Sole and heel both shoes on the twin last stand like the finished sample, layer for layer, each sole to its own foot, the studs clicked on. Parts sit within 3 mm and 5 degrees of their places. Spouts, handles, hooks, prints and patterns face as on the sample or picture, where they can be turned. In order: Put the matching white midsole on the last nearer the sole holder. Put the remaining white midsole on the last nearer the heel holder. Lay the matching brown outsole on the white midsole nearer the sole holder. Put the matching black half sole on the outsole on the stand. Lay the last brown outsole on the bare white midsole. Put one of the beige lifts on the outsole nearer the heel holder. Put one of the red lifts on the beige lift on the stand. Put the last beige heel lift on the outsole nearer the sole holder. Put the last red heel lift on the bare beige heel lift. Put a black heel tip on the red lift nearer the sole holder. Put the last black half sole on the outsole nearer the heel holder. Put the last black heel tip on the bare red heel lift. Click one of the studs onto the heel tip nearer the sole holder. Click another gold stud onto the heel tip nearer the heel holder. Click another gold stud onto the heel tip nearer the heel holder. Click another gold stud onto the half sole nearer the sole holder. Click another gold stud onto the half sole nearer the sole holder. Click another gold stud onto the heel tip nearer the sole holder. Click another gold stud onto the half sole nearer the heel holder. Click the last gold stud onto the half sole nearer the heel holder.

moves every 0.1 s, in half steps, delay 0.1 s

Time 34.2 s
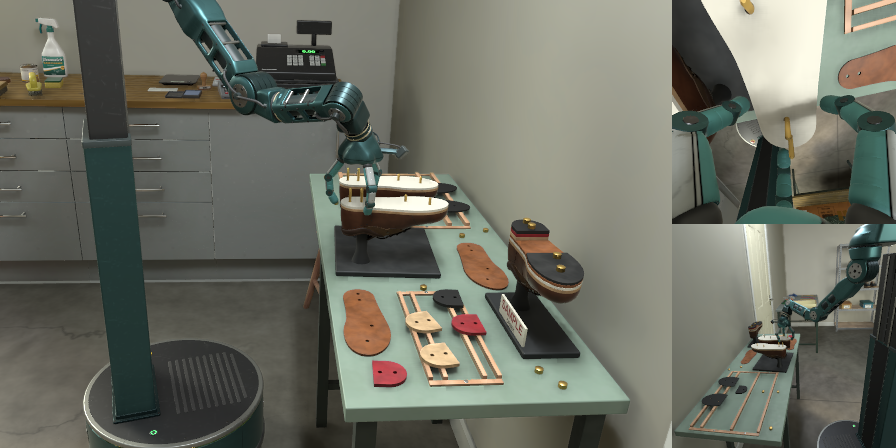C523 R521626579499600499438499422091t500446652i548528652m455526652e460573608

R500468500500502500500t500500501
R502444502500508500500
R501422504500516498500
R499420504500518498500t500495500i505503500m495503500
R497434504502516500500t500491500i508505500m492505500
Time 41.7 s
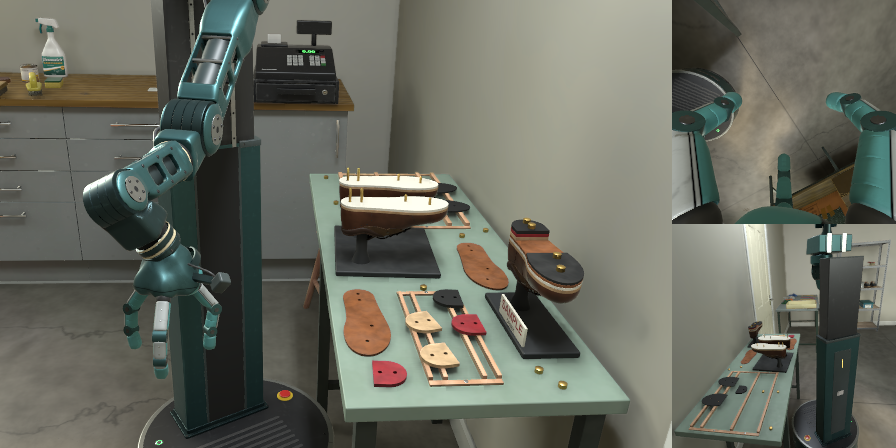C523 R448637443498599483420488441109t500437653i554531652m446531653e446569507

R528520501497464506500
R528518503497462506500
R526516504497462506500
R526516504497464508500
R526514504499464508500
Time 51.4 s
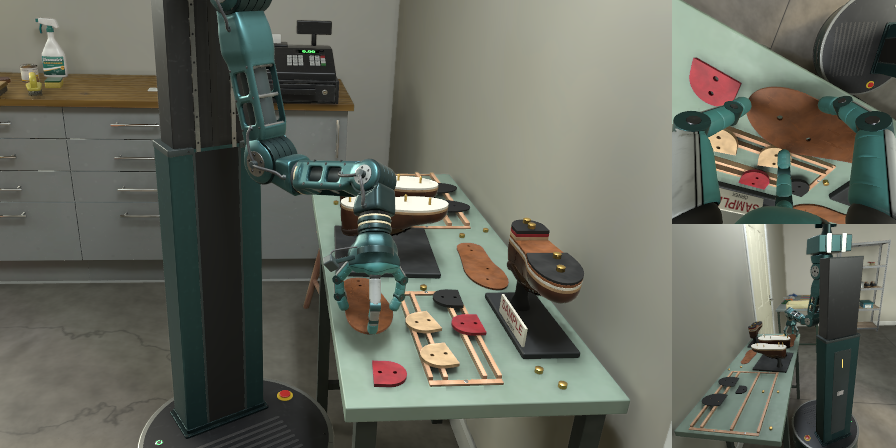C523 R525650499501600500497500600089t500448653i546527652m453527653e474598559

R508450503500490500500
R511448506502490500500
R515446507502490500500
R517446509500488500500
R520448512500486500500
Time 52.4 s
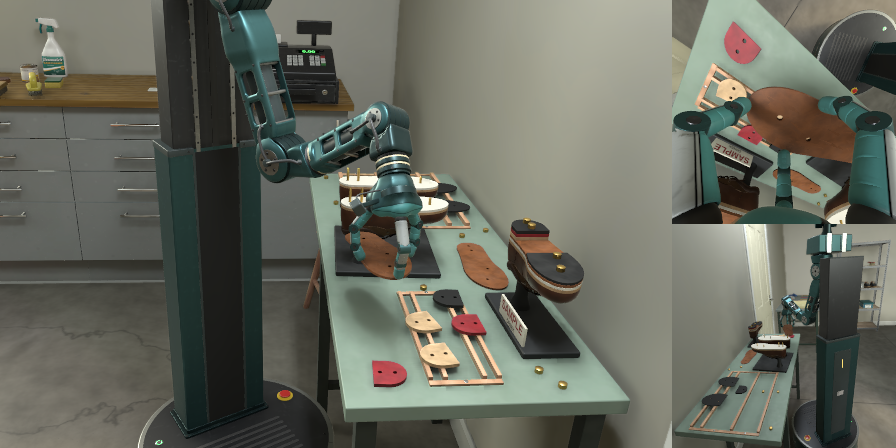C523 R534624504500600500476500597089t500448653i546527652m453527653e481595556

R530458525502484500500
R530462529502484500500
R531464532500484500500
R531466534500484500500
R531468536500484500500
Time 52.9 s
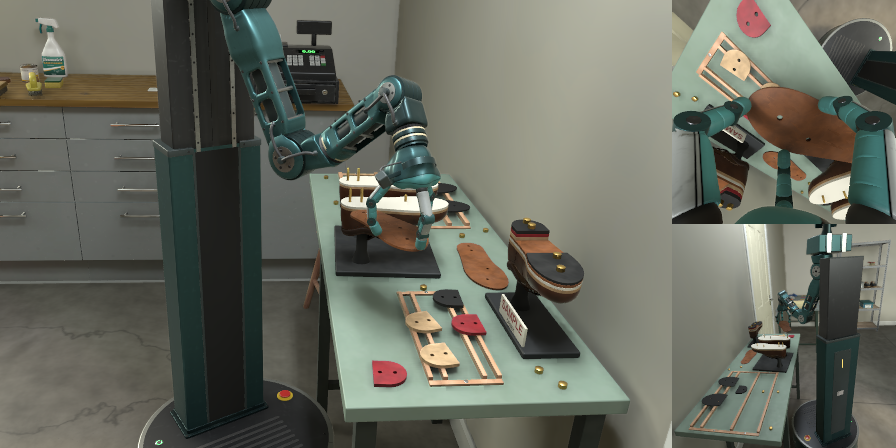C523 R541614510500600500464500593089t500448653i546527652m453527653e488593555

R530470538502486500500
R530470538502486500500
R528472539502484500500
R528476541500484500500
R527476545500484500500
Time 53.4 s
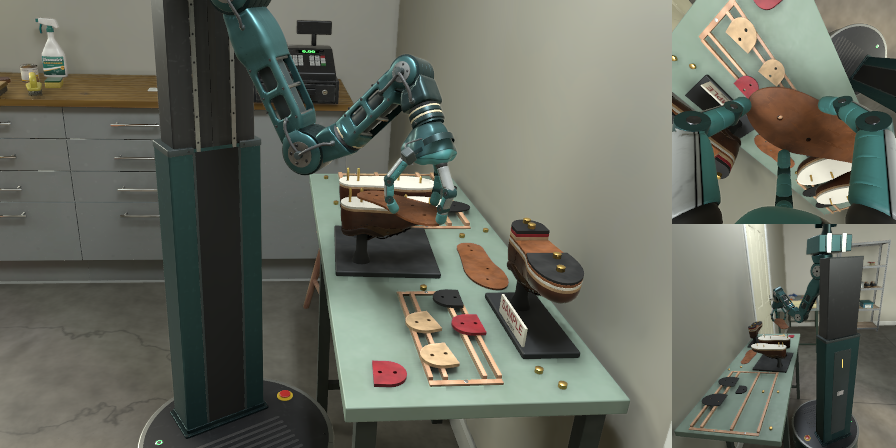C523 R550605521500600500450500586089t500448653i546527652m453527653e494591556

R527478547500486500500
R527478545502486500500
R525480547502486500500
R525482547502486500500
R522484548500486500500
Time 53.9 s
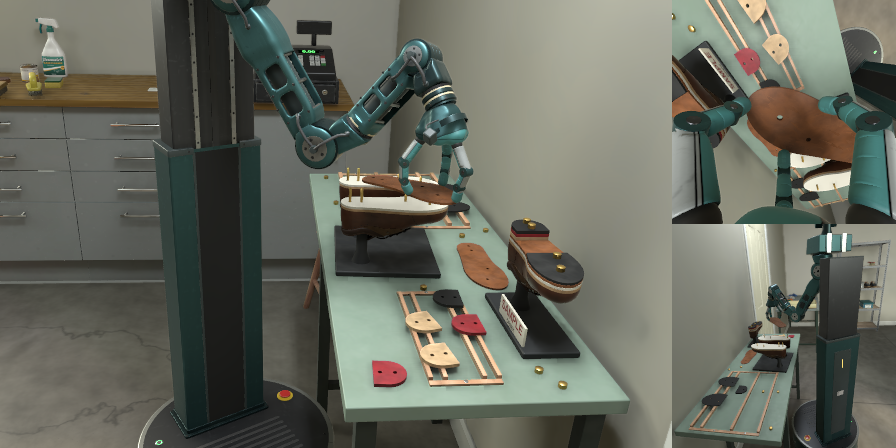C523 R557600533500600500438500579089t500448653i546527652m453527653e500588560

R522484550500486500500
R522484552500486500500
R520486550502486500500
R518490550502486500500
R518490552502486500500
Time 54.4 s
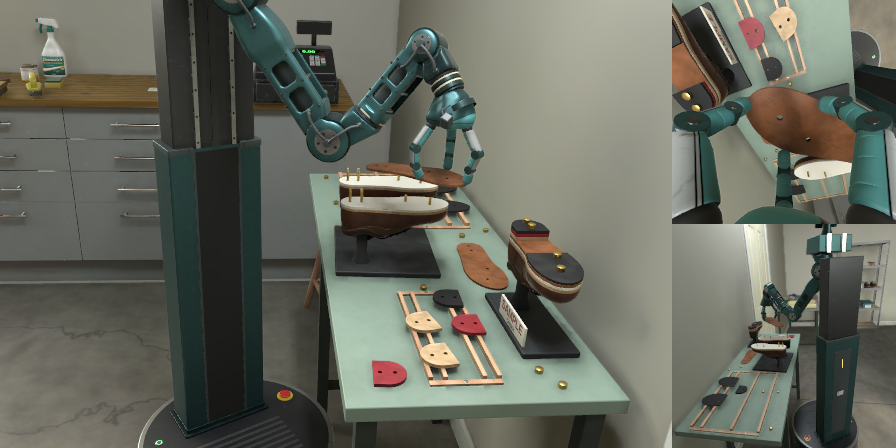C523 R562596546500600500429500570089t500448653i546527652m453527653e505586565

R517490554500486500500
R517490554500488500500
R515492553500488500500
R515492553502488500500
R513494555502488500500
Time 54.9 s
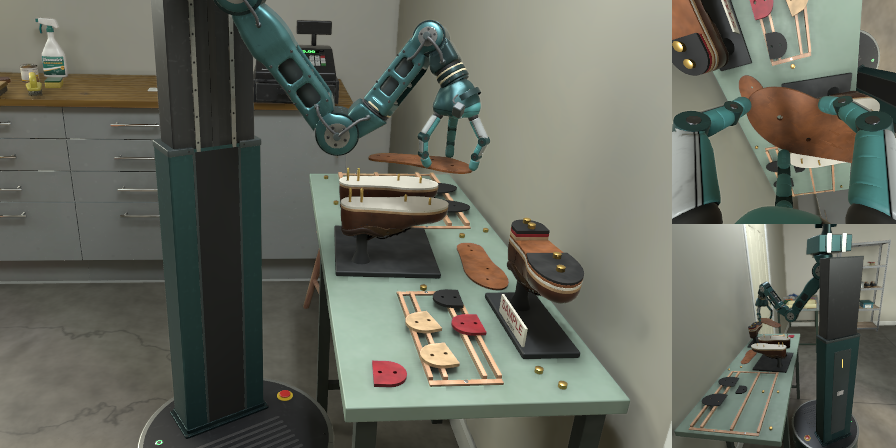C523 R567594559500600500422500562089t500448653i546527652m453527653e508584572

R513494555500488500500
R511496555500488500500
R511496555500488500500
R509498554502488500500
R509498554502488500500
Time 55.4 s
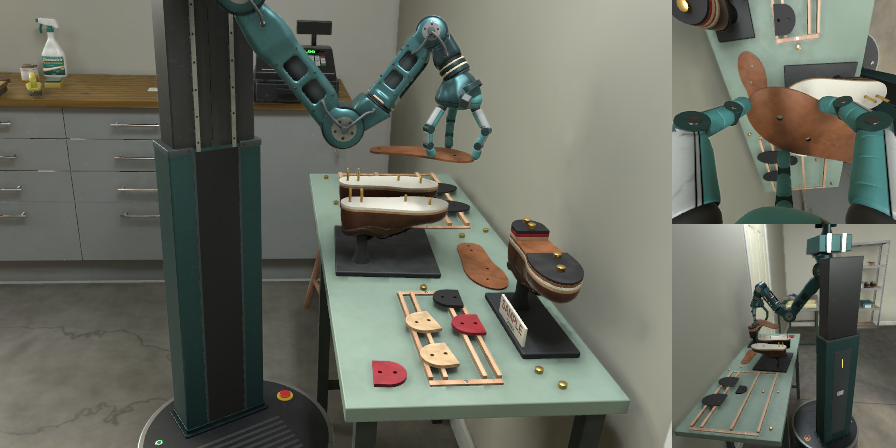C523 R570592573500600500415500553089t500448653i546527652m453527653e510582579

R509500556500488500500
R507502556500488500500
R507502556500490498500
R505502556502490500500
R505504556502490500500
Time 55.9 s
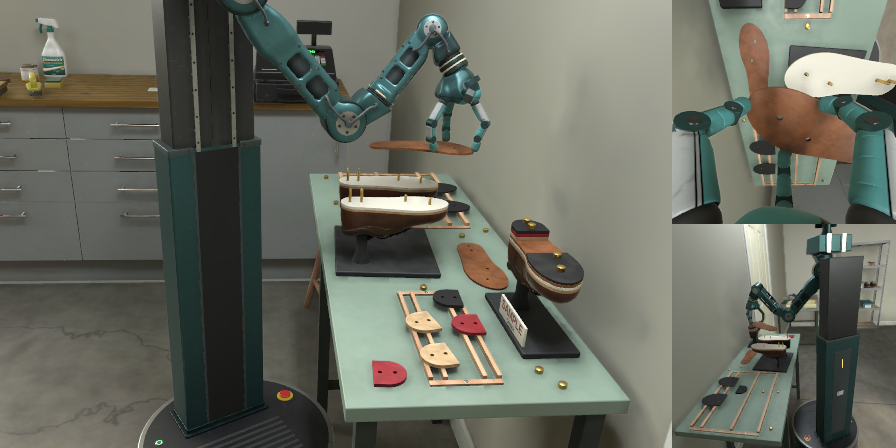C523 R573593590500600500410500543089t500448653i546527652m453527653e511581586

R505506556500490500500
R503508555500488500500
R501508555500488500500
R501510555502490500500
R501512555502490500500
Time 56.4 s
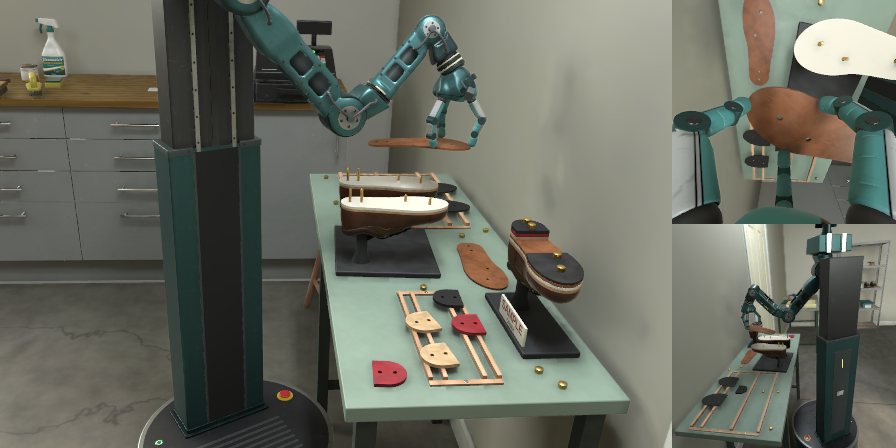C523 R574594604500600500406500533089t500448653i546527652m453527653e510580592

R499514555500490500500
R499514555500490500500
R497516554500492500500
R497518552500492500500
R496520550502490500500
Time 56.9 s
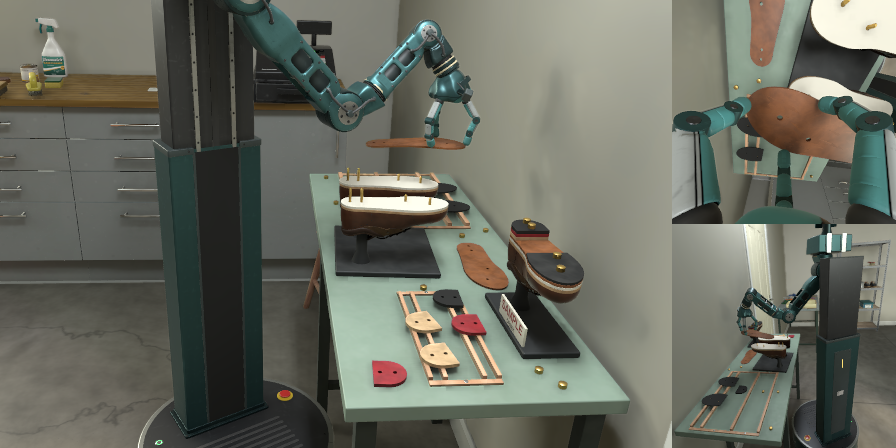C523 R574598619500600500403500525089t500448653i546527652m453527653e509578599

R496522550502490500500
R494526550500490500500
R492528547500492500500
R492530545500492498500
R491534543502492498500
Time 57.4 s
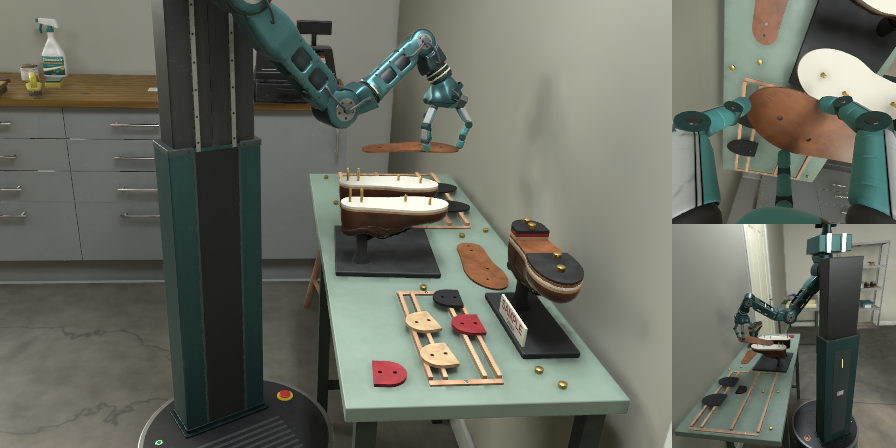C523 R572605632500600500401500517089t500448653i546527652m453527653e506578604

R489536541502492500500
R489538539500492500500
R490542535500492500500
R488544533500492500500
R487546528500494500500
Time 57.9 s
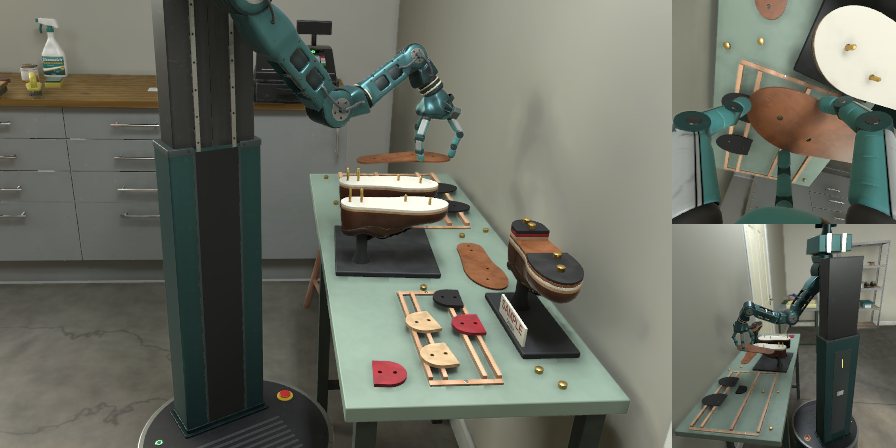C523 R570615643500600500400500509089t500448653i546527652m453527653e503579607

R488548524500494500500
R487550518502494500500
R487552514502494500500
R486554512500494500500
R488552510500494500500
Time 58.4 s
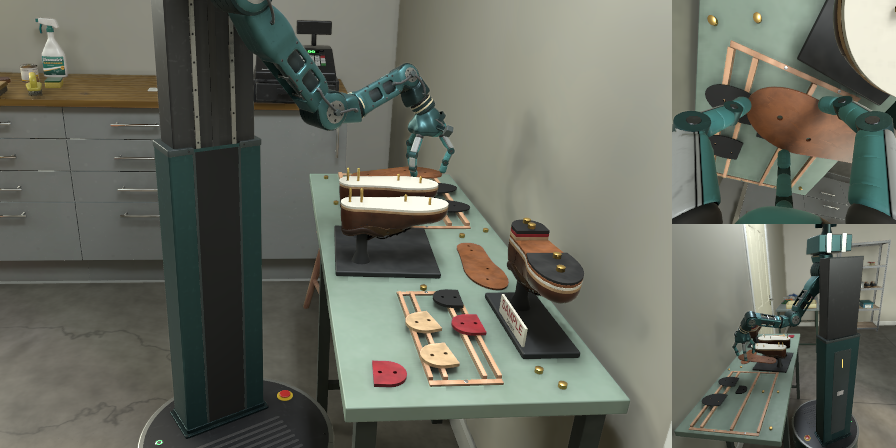C523 R567628649500600500400500504089t500448653i546527652m453527653e499581607

R487552504
R488552500502496500500
R490548498
R492542497500498500500
R492534497500498500500
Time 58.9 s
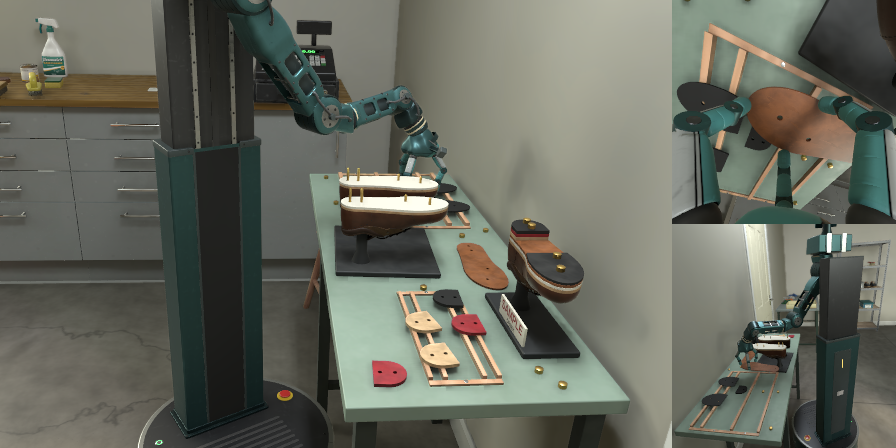C523 R564642650500600500400500500089t500448653i546527652m453527653e497583606

R494524497500498500500
R496512497
hold
R500500500
hold
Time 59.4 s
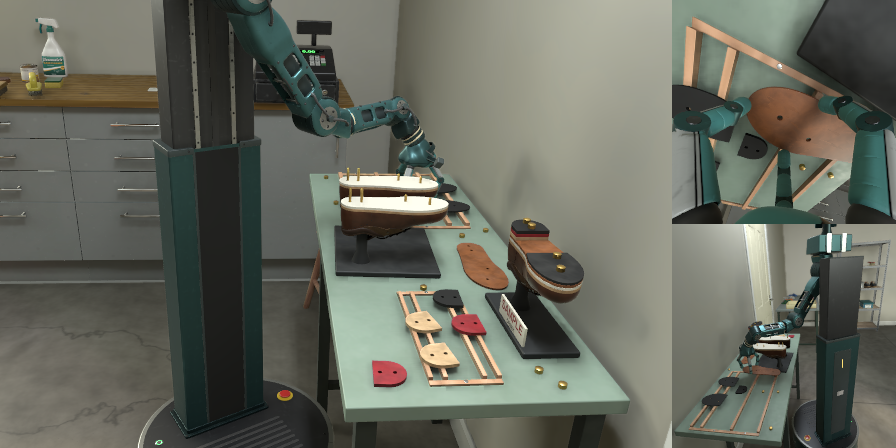C523 R563648650500600500400500499089t500448653i546527652m453527653e496584605

hold
R500508500
R502516500
R502520500
R502520500500498500500
R500522498
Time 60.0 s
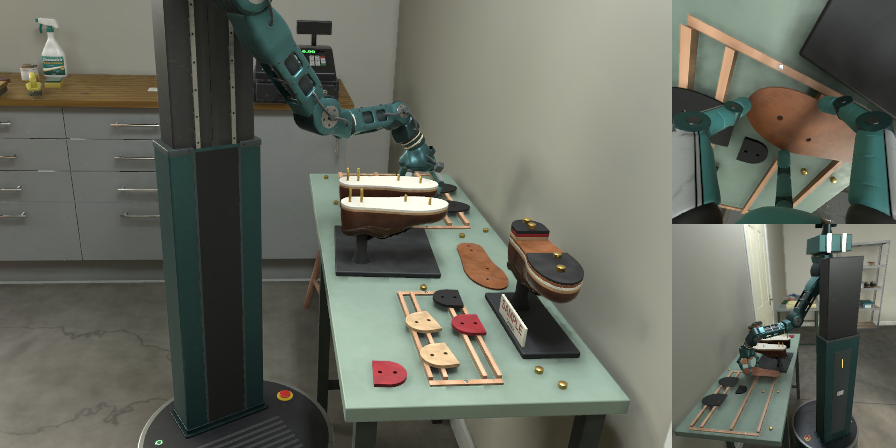C523 R563651650500600500400500499089t500448653i546527652m453527653e496583606

R500522498
R500520500
R500520500
R500520500
R498518500
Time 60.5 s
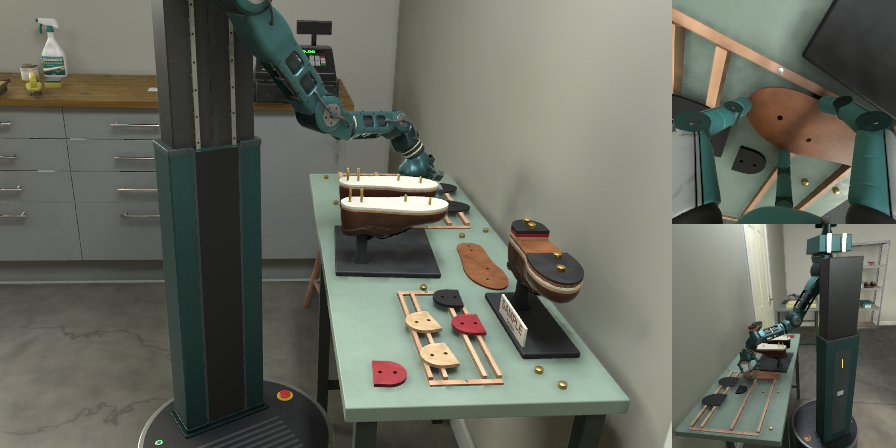C523 R563656650500600500400500498089t500448653i546527652m453527653e497582607

R500510500
hold
hold
hold
hold
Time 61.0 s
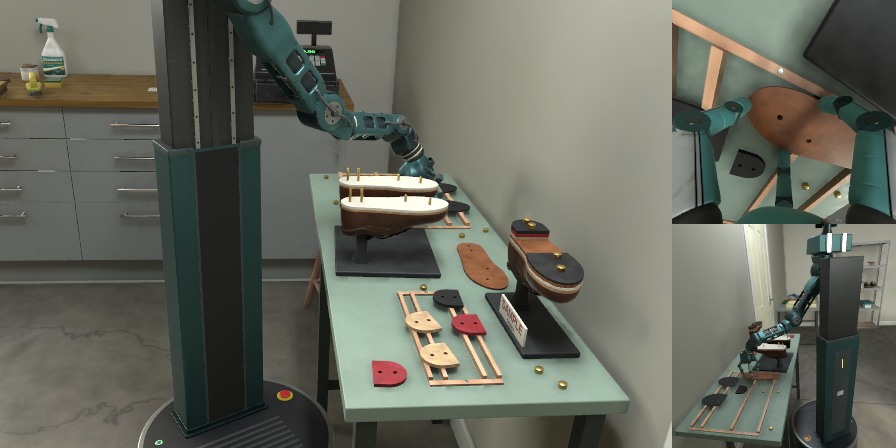C523 R563658650500600500400500498089t500448653i546527652m453527652e498581608

R498502500500500500500
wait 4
Ri492495500m507496500
Rt500496500i497498500m503498500
Rt500491500i504502501m496502500
Rt500489500i508505500m492504500
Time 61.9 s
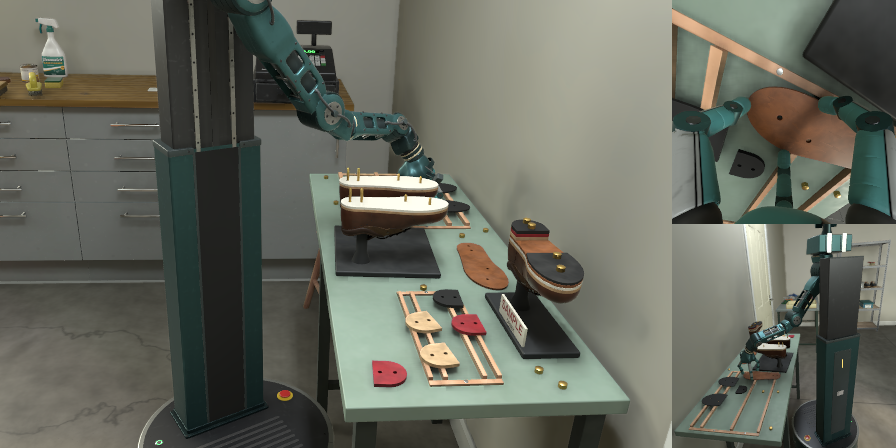C523 R563658650500600500400500498091t500446653i546527652m453527653e498582608

Ri509505500m491505500
Ri508505500m494503500
Ri503502500m498501500
hold
R502494500
R502476500500502500500i499500500
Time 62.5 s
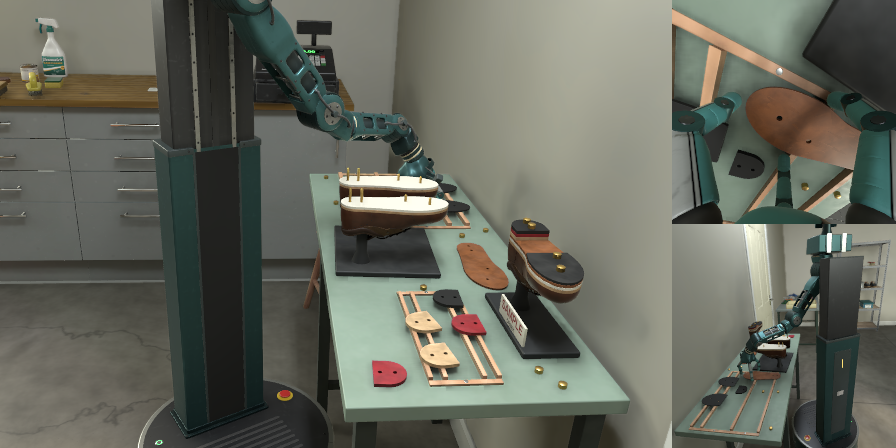C523 R563659650500600500400500498110t500437653i555532653m445532653e498582607

R500450500500506500500
R500422502500512500500
R503404505500520498500t500505500i497498500m503498500
R505398509500528498500i492495500m508496500
R506402513503534496500i496498500m504498500
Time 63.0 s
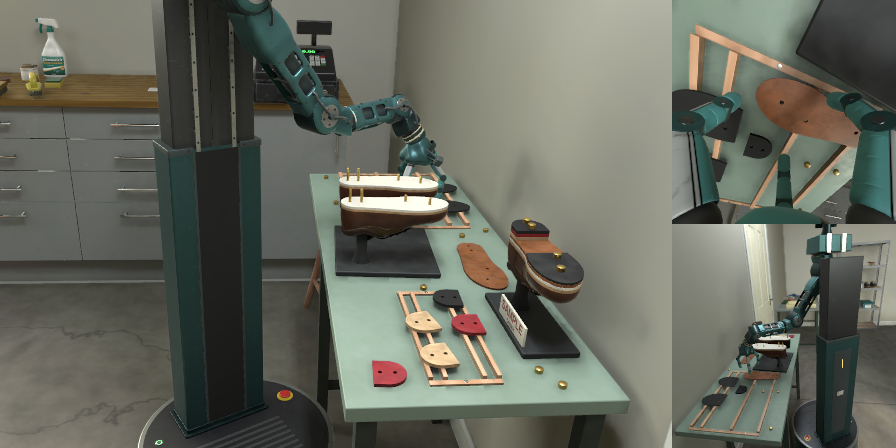C523 R563644650501600500400501506109t500438653i555531653m446531653e496583607

R508418515505538497500t500502500i496498500m504498500
R508438515505538497500i497498500m503498500
R508452515505538497500t500502500
R506462513507538497500t500503500
R506472513507538495500t500504500
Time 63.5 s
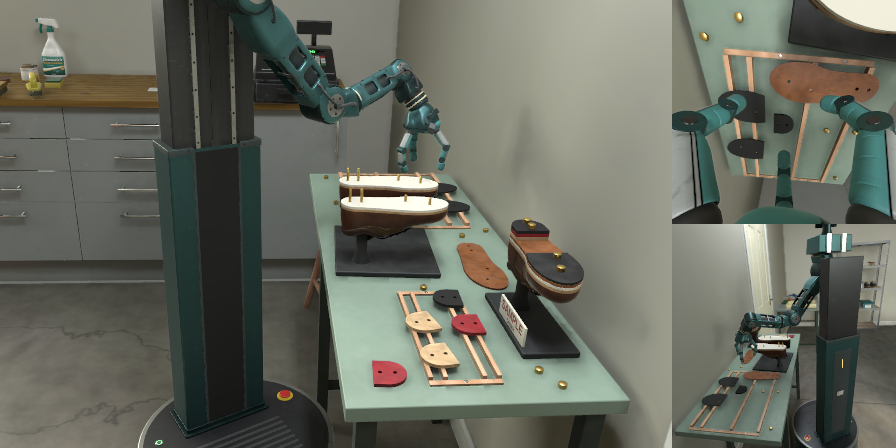C523 R565624654505600504408503539095t500442653i548527653m452527653e500578613

R506480513507538497500t500501500i497499500m502499500
R506484513507538497500t500504499i492495499m508495499
R504490513509536497500t500501500i499499500m501499500
R502494512509536497500i502501500m498501500
R502496512508538499500
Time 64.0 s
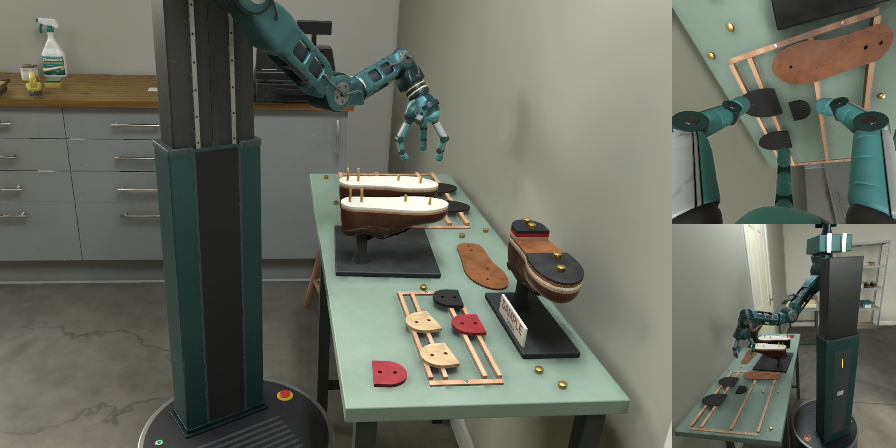C523 R567619657510599508427502568084t500447652i542524652m458524652e502572618

R502498512508538499500
R500502510508536499500
R501506508510536500500
R501506508510538500500
R499508508510538502500
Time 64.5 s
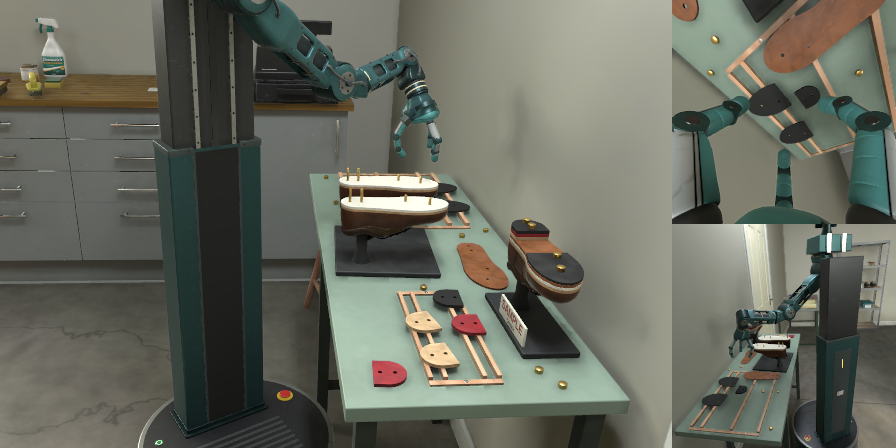C523 R567619661515598512454496589090t500446653i546527652m454527652e505566622

R499508508510538502500
R499508508510536502500
R497510508510536502500
R497512506512538504500
R497512506512538504500
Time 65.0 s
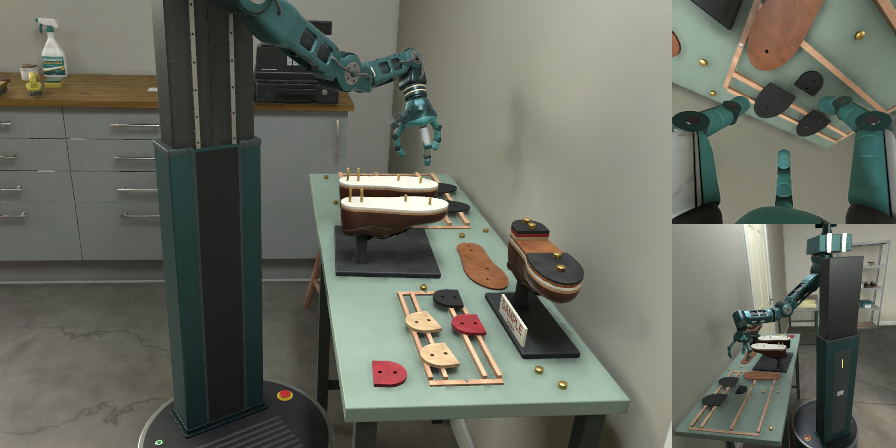C523 R567621663518597515486487598090t500446653i546527652m454527652e508561624

R497512506510536504500
R493514505510536504500
R493512503512536504500
R493514503511536506500
R494516501511536506500
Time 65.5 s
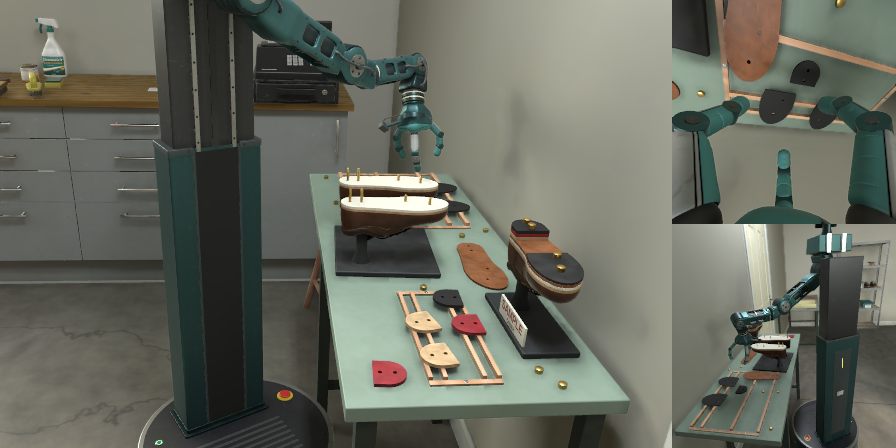C523 R566625664521596518520478595090t500446653i546527652m454527652e511557624

R494514501511538506500
R492516501511538506500
R491514503511536506500
R490514500511536508500
R490514500509536508500
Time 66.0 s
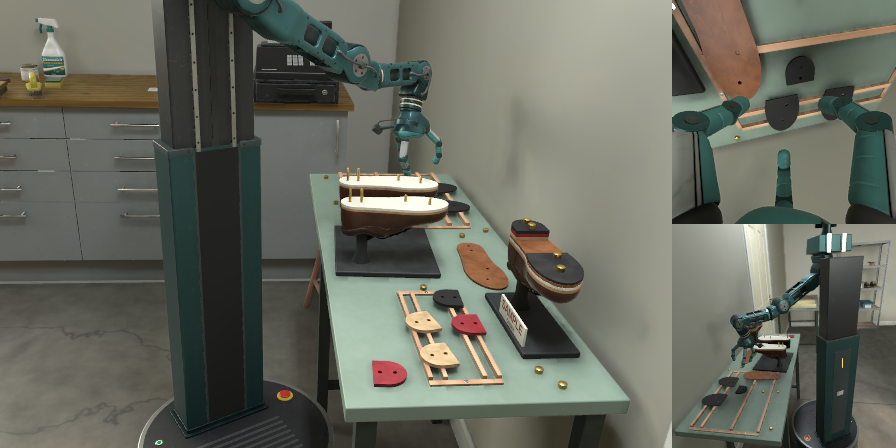C523 R564629665522595520552471580090t500446653i546527652m454527652e513557623

R490516498509536508500
R490516498511536508500
R488516498511536508500
R488514498511536508500
R488514498511536510500
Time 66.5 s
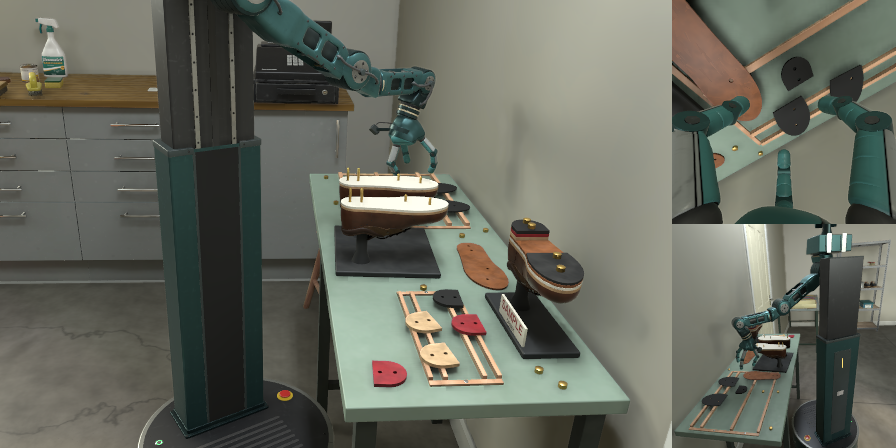C523 R561633665523595521577469555090t500446653i546527652m454527652e513560620

R488514496509536510500
R487514496509536510500
R488512496509532508500
hold
R498502500
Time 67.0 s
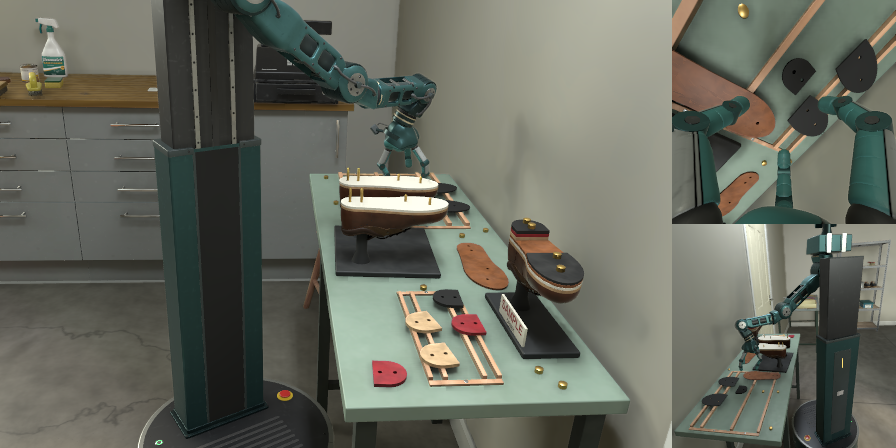C523 R558636664522595522593473525090t500446653i546527652m454527652e511567615

R500500502500500500500
hold
hold
R494504497504514503500
R488510496507530507500
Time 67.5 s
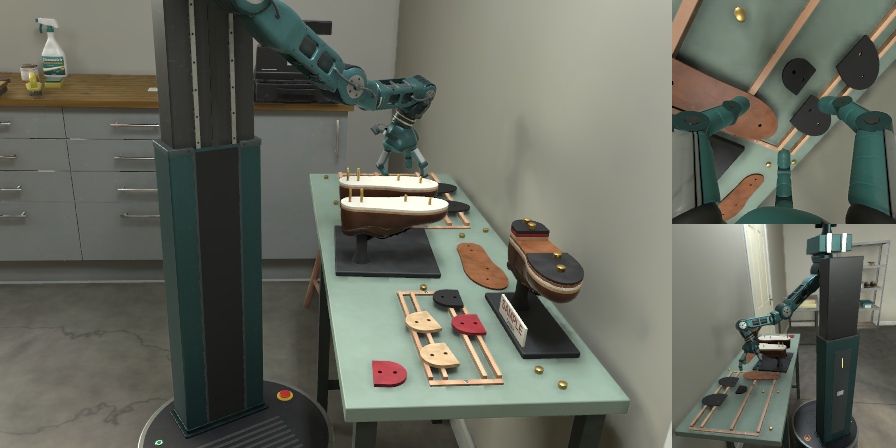C523 R558637664522595522594473522090t500446653i546527652m454527652e511567614

R485514493509536510500
R485512493509536510500
R483514493508538512500
R483512493506538511500
R483512493506536511500
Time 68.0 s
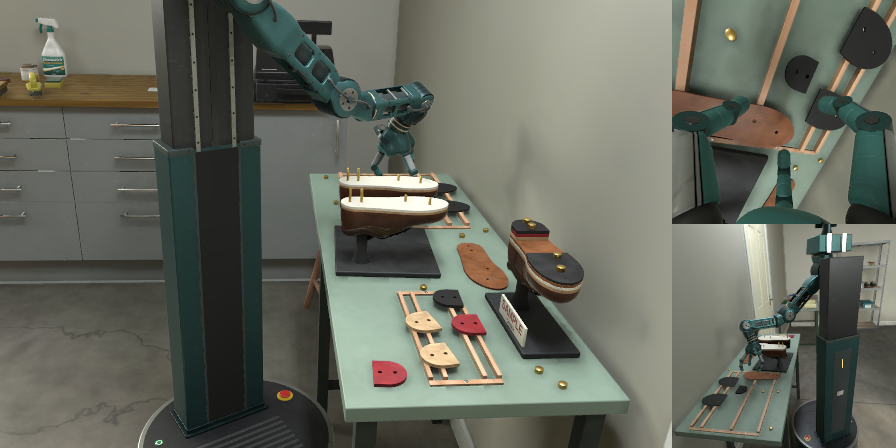C523 R554640663521595521598481491090t500446653i546527652m454527652e507574609

R485512493507536509500
R483512491507536509500
R483510491506536511500
R483510491506536511500
R483510491504538511500
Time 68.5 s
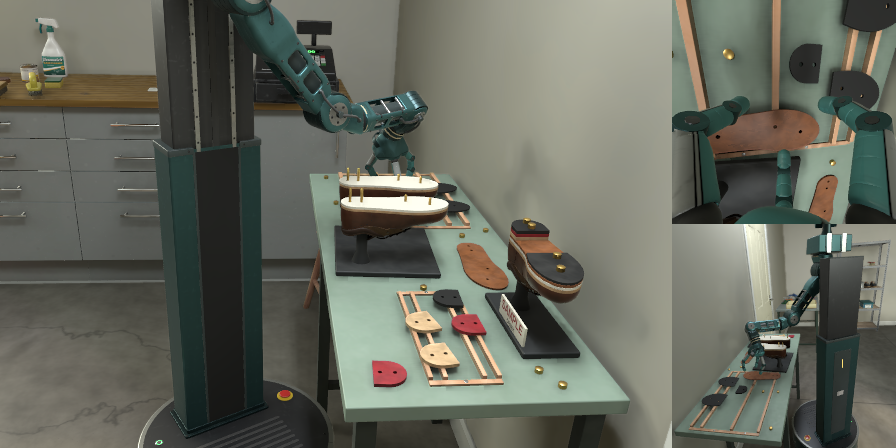C523 R550643661518596520591491458090t500446653i546527652m454527652e501582603

R481510491504536511500
R481510491504536511500
R481510491503536509500
R481508491503538509500
R479508490502538511500
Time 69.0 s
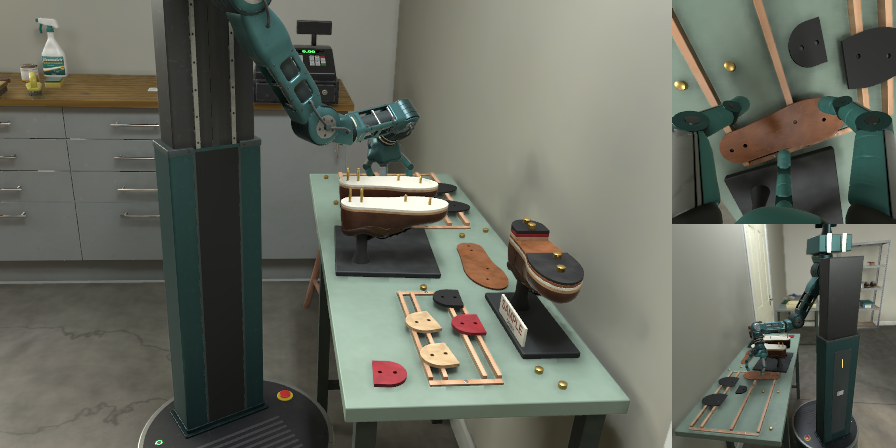C523 R545646658515597518572501430090t500446653i546527652m454527652e495588598

R479508490502536511500
R481508491500536510500
R482506489500536510500
R482506489500536510500
R480506488498538510500
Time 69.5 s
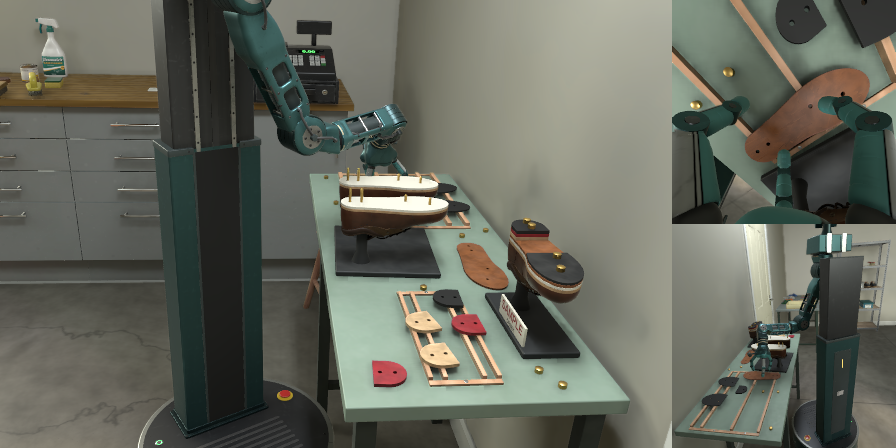C523 R540647656512598514547507412090t500446653i546527652m454527652e487592593

R480506488498538510500
R480506488498538510500
R480506488496536510500
R480504488497536508500
R480504488497538508500
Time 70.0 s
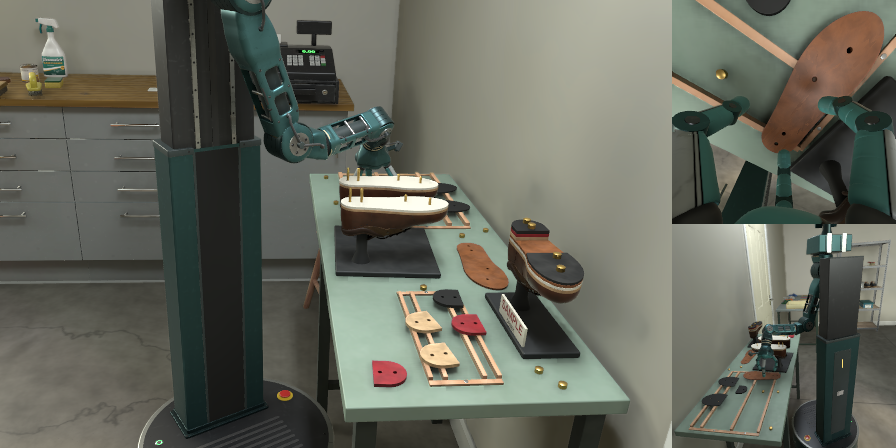C523 R534649653506599509510509401090t500446653i546527652m454527652e480595589

R480506488494538509500
R480504488494536509500
R480504488495536507500
R480504488493536507500
R481502491493534507500
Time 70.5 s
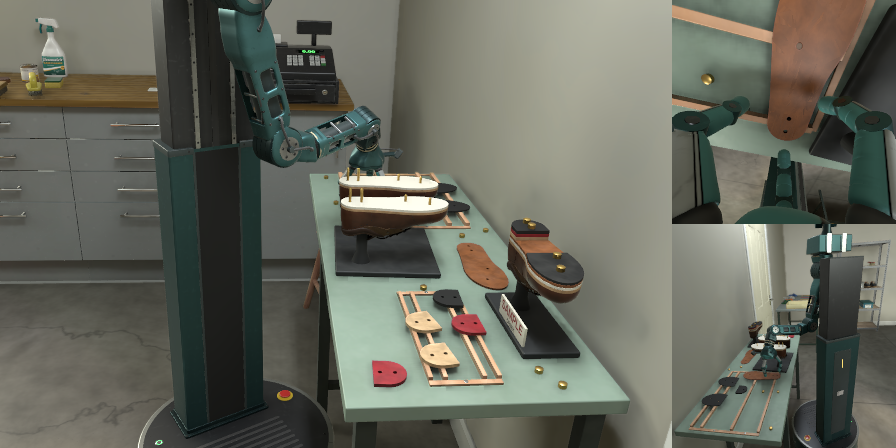C523 R529650649501600504476504403090t500446653i546527652m454527652e474597586

R485502491493526505500
R491502494495518503500
R496500497498510502500
R498500500
hold
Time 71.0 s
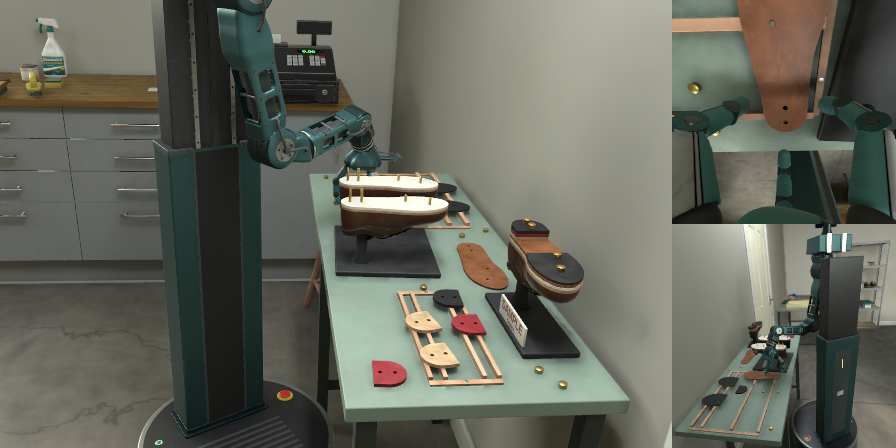C523 R526651647497600500456498410090t500446653i546527652m454527652e472598586

hold
R498512498
R496526497
R496536497500498502500
R498538500
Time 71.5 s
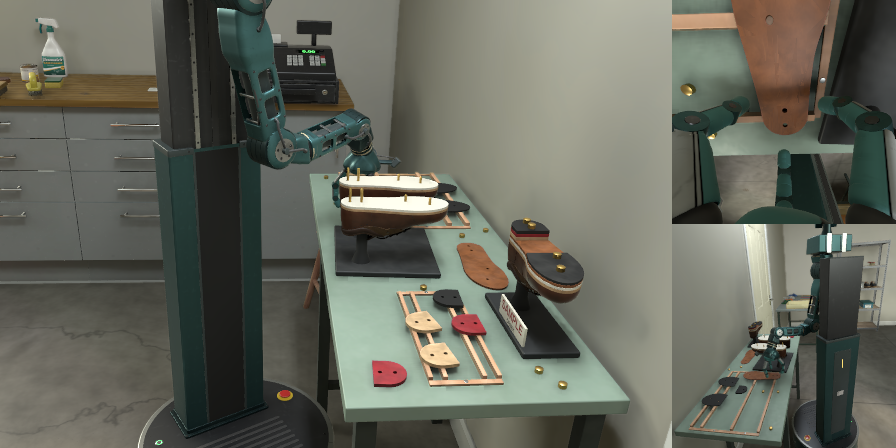C523 R525654647497600499456498410090t500446653i546527652m454527652e472598585

R500532500
R500524500
R500512500
hold
R500500500
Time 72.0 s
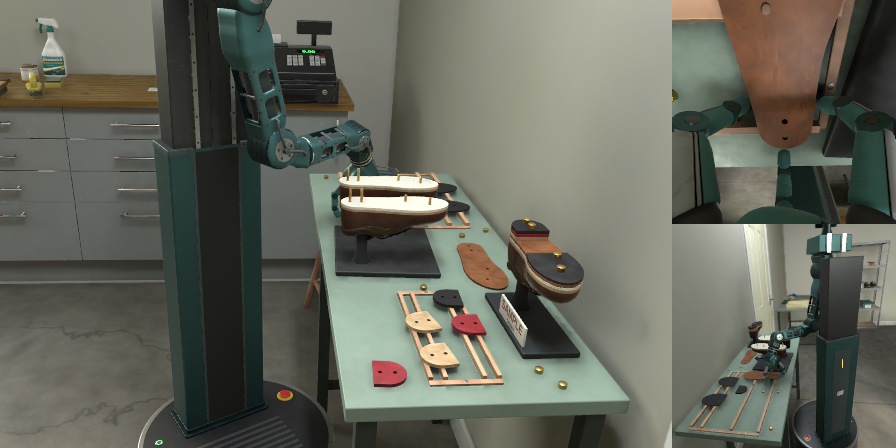C523 R525661647496600499456498410090t500446653i546527652m454527652e472598586

Rt500506500i495497500m505497500
Rt500511500i490494500m510494500
Rt500503500i496498500m504498500
Rt500508498i489494498m511494498
Rt500514497i481489496m518489496
Rt500519496i477486494m522487494
